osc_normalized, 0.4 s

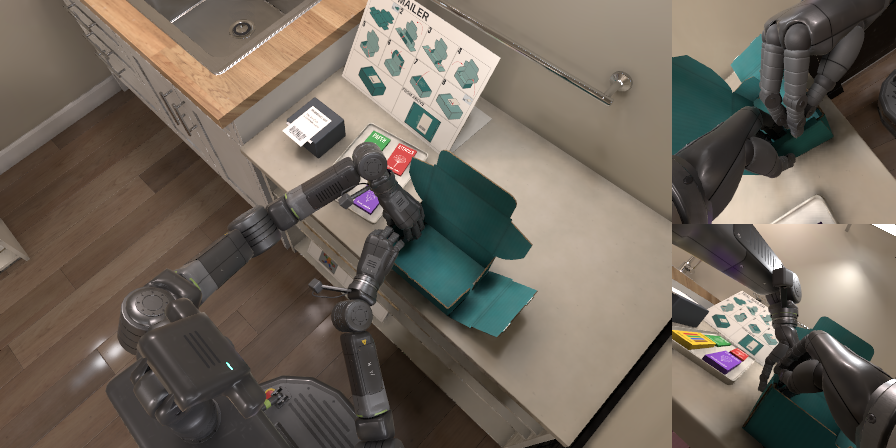R 539 138 869, 72 32 -62, 56 25 79, 0, tips 14 49 121, 22 50 125, 4 50 126, -12 47 121, -28 49 109. L 590 139 817, 0 0 -100, -9 100 0, 20, tips 15 -32 124, 21 -67 125, 5 -68 125, -12 -67 121, -28 -64 109. Base. Camera 177 -246 1979, 24 39 -89, 75 -66 -9

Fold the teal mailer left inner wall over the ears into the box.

[-0.008, 0.001, 0.055, 0.000, 0.000, 0.000, 1.00, -0.001, 0.001, -0.003, 0.001, 0.008, 0.005, -0.003, 0.012, -0.002, 0.000, 0.025, 0.000, 0.000, 0.025, 0.000, -0.002, 0.000, 0.002, 0.000, 0.000, 0.000, 0.90, 0.000, 0.000, 0.000, 0.000, 0.000, 0.000, 0.000, 0.000, 0.000, 0.000, 0.000, 0.000, 0.000, 0.000, 0.000, 0.000, 0.000, 0.000]
